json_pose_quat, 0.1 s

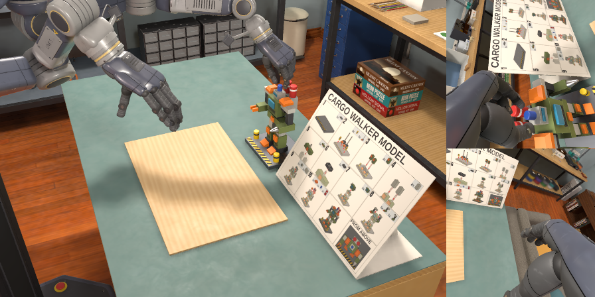R 483 -61 411, 0 0 -100, 100 0 0, 96, tips 15 -12 123, 21 106 124, 4 106 125, -13 107 122, -28 104 102. L 675 446 247, 15 22 -97, -83 55 0, 14, tips 15 -27 125, 15 -67 126, 6 -43 74, -10 -40 66, -21 -39 60. Base. Camera 828 -809 914, -20 78 -59, 97 25 -1
{"right": {"position": [0.483, -0.061, 0.411], "rotation": [0.000, -0.707, -0.707, 0.001], "gripper": 0.096, "thumb": [0.015, -0.012, 0.123], "index": [0.021, 0.106, 0.124], "middle": [0.004, 0.106, 0.125], "ring": [-0.013, 0.107, 0.122], "little": [-0.028, 0.104, 0.102]}, "left": {"position": [0.675, 0.446, 0.247], "rotation": [0.116, -0.469, 0.873, 0.061], "gripper": 0.014, "thumb": [0.015, -0.027, 0.125], "index": [0.015, -0.067, 0.126], "middle": [0.006, -0.043, 0.074], "ring": [-0.010, -0.040, 0.066], "little": [-0.021, -0.039, 0.060]}, "base": [0.000, 0.000, 0.000]}

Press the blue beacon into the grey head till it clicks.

{"right": {"rotation": [0.000, -0.707, -0.707, 0.002]}, "left": {"position": [0.676, 0.445, 0.239], "middle": [0.006, -0.043, 0.075], "little": [-0.021, -0.040, 0.060]}}
